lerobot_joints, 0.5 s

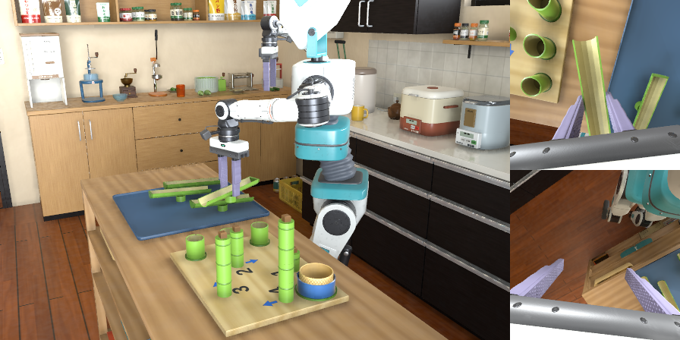R joints 146 63 -106 121 -51 106 -120, 299 -270 374, 0 0 -100, 0 100 0, 128. L joints 75 100 -81 129 -91 84 89, 287 421 134, 0 0 -100, 87 -50 0, 43. Torso joints 387. Base. Camera -137 1858 656, 22 -93 -29, -97 -23 -1
{"right_j1.pos": 145.5, "right_j2.pos": 63.2, "right_j3.pos": -106.3, "right_j4.pos": 121.2, "right_j5.pos": -51.2, "right_j6.pos": 106.0, "right_j7.pos": -120.0, "right_grip.pos": 100, "left_j1.pos": 75.4, "left_j2.pos": 100.1, "left_j3.pos": -81.1, "left_j4.pos": 129.2, "left_j5.pos": -91.4, "left_j6.pos": 84.1, "left_j7.pos": 89.5, "left_grip.pos": 33, "t1.pos": 387.3, "forward.pos": 0.0, "left.pos": 0.0, "turn_left.pos": 0.0}

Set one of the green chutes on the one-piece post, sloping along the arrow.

{"right_j1.pos": 145.6, "right_j2.pos": 63.2, "right_j3.pos": -106.3, "right_j4.pos": 121.1, "right_j5.pos": -51.2, "right_j6.pos": 106.1, "right_j7.pos": -120.0, "right_grip.pos": 100, "left_j1.pos": 77.2, "left_j2.pos": 117.1, "left_j3.pos": -79.8, "left_j4.pos": 122.5, "left_j5.pos": -85.7, "left_j6.pos": 86.1, "left_j7.pos": 87.0, "left_grip.pos": 27, "t1.pos": 386.7, "forward.pos": 0.0, "left.pos": 0.0, "turn_left.pos": 0.0}
